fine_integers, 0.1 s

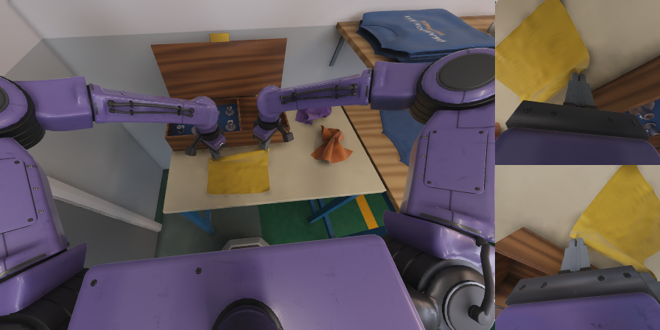R 495 -109 83, 0 0 -100, -72 69 0, 2. L 477 79 75, 0 0 -100, 72 69 0, 2. Base. Head -6 60. Camera 117 -7 608, 49 -5 -87, -10 -100 0
49472,-10923,8272,12305,-28902,-58,212,47709,7893,7484,-12279,-28897,25,193,0,0,0,-984,10501

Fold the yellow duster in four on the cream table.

48294,-10755,8403,14042,-28072,4,216,46960,7968,7471,-14034,-28083,22,128,1,0,2,-992,10499
